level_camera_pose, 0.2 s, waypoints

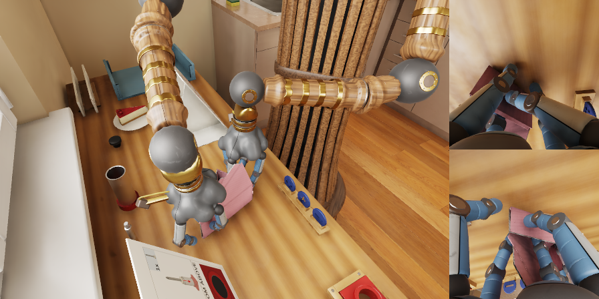R -67 593 373, 11 99 14, 54 -17 82, 73, tips 0 -60 179, 17 -5 179, -1 33 190, -20 -3 181. L 24 618 525, -6 99 -11, 50 12 86, 0, tips 0 -30 158, 25 -6 188, -1 -46 192, -32 -4 190. Base. Camera 646, -3 69 72, 100 4 0
R483648343511599514554483582073t500500500i500500500m500500500r500500500 L506654381494599489550512586000t500500500i500500500m500500500r500500500 B500500500

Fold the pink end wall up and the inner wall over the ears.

R484649344511598514554482582072i495506498r506505497 L506655381496600492550509586011t500509507i507500501m504494500r500502500
